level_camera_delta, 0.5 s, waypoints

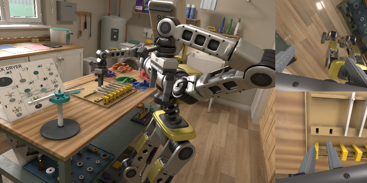R -201 496 1298, 0 100 0, 20 0 98, 24. L 100 243 636, 0 100 0, -29 0 96, 110. Base. Camera 631, 4 37 93, 99 -11 0

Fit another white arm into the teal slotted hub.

R525551578500532500500 B500500500
